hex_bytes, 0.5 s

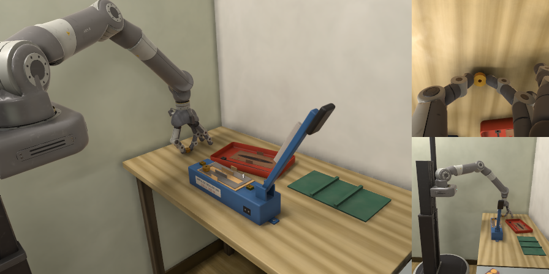R -123 564 1283, 0 100 0, 78 0 63, 20, tips 0 -23 176, 30 103 172, 0 19 177, -30 103 173. Base. Camera 593, -3 38 93, 100 8 0

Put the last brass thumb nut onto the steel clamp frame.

6FA7C737F7EF80674DF7C8008008008007C881E800800800800800800800800800
